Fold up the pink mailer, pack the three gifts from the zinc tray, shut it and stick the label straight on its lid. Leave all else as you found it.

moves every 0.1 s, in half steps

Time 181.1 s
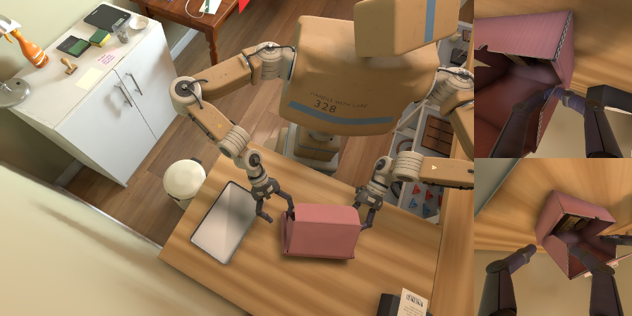C564 R533702296546570445588470536053t500464646i500535647e461639371 L594711285457555428590533471000t500510643i500497645e667644307

R508426493506440515500i500501500
R512430493507444512500
R528438494507444512500i500499500
R544452492505444513500
R570472487504446511500 Lt500477488i500539467
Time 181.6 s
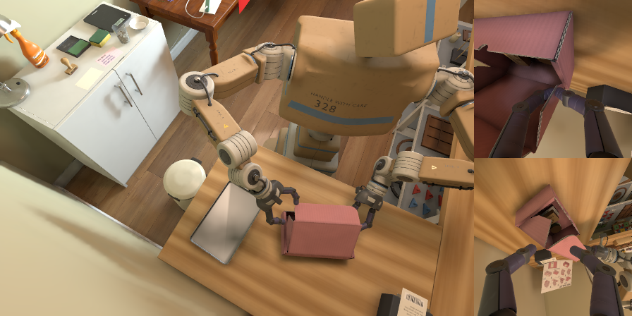C564 R537685294558578478560476576055t500464646i500536647e473624359 L594711285457555428590533471000t500510643i500497645e667644307

R590492483506450511500
R601502484504450511500
R601506484504454511500 Lt500482491i500532477
R593512486504458509500 Lt500494498i500512494
R581516489503464507500 Lt500501500i500499500
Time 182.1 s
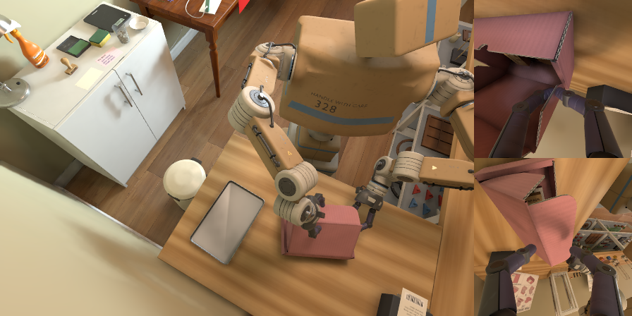C564 R563685290552585511519476595054t500464646i500535646e511618341 L594711285456555429590533471000t500511644i500497645e667644307

R550522496501478504500 Lt500503500i500498500
R518524502 L500500506t500501500i500501499
R500516504500500500500 L506504517507504497500t500502500i500500499
L519508527515508494500t500506500i500493499
L546498519518516491500t500515502i500478500
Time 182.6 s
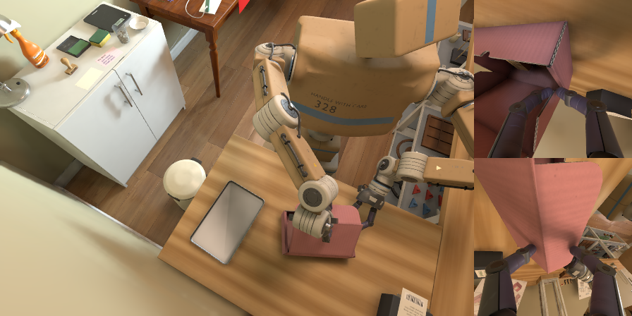C564 R569690289549585518509475596055t500464646i500536646e522622338 L596713288456560433589533470007t500514644i500491646e671643307

L559484503517528487500t500512502i500477499
L541478495509542484500i500479499
L517480494499554481500i500491500
L504484492497556480500i500501501e542480521
L498486490497556480500i500506501e517476511
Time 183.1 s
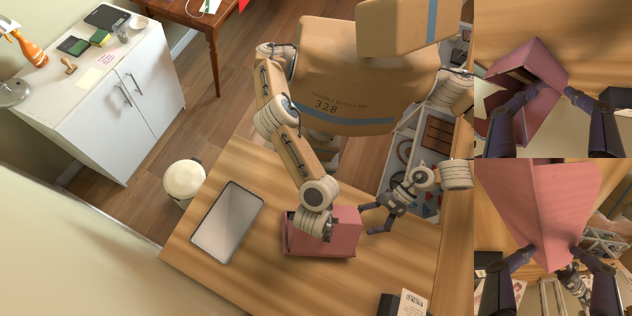C564 R569690289549586517510475596055t500464646i500536646e522622338 L605710288446571454579523443042t500526646i500467646e695636315

L496490491495556481500e501476504
L495490493495556481500t500501500
L495490493494556479500
L493490494496556478500
L492490495496556478500
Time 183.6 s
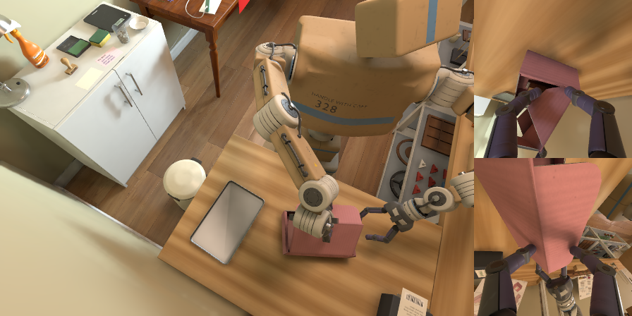C564 R569690289549586517510475596055t500464646i500536646e522622338 L604708285444581483537507407037t500527646i500473646e692629315

L491492493494556479500
L487496494495554481500
L483500496495552481500
L480512497497536486500
Ri500499501 L477520502497516493500
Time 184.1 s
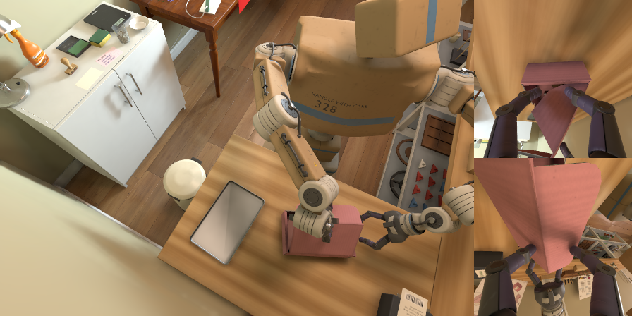C564 R569690289549586517510475596055t500464646i500536646e522622338 L601709283455589504492500400037t500527646i500473646e676624310

Rt500501501 L485514506
hold
L499498503
L501498502500500500500
hold
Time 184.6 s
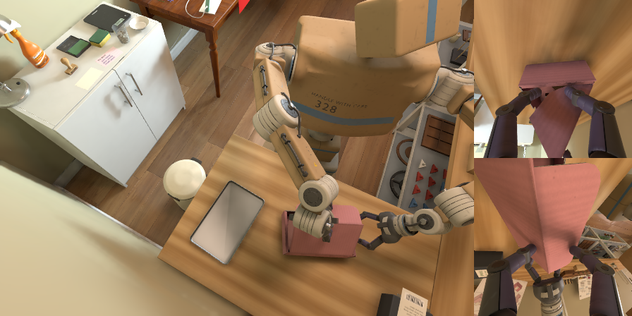C564 R569690289549586517510475596054t500464647i500535647e522622338 L599711284457590504490500401037t500527646i500473646e673625310

Rt500500499i500500499 L499498503
hold
L495506508500494500500
R498502507497500499500t500501500 L490514514500490500500e497508497
R500510511485498501500 L493514511500492500500e495506498
R499518513473496502500i500498500 L496510506
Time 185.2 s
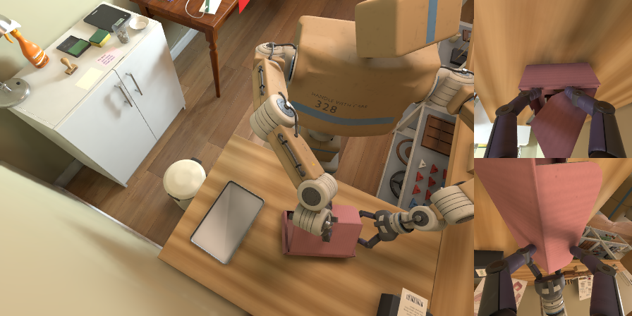C564 R569691290548586514509479597054t500465646i500536646e518621339 L598714285456590502495500400037t500528646i500474646e673626309

R499520515465496503500t500505499i500492499 L497508503
R499522515463496503500i500491499 L497506503500500500500t500498500i500503500
R499522513465496503500t500506499i500491499e445502514 Lt500494499i500508499
R500522513465496503500t500505500i500492499 Lt500490498i500514497
R500522511465498503500t500505500i500492499 Lt500489497i500515496
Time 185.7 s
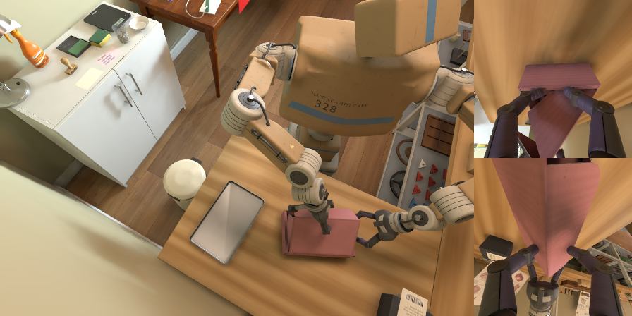C564 R570697292546588486506513599044t500469645i500530646e500621343 L598714285456590502495500400028t500525645i500480645e673626309

R500522511465498503500 Lt500493498i500507498
R500522511467500502500 Lt500507502i500488503
R500522511468500501500 L498502505t500510503i500486504
R499520509470500500500t500504500i500492499 Lt500511504
R498520507473500502500 Lt500511504i500491503
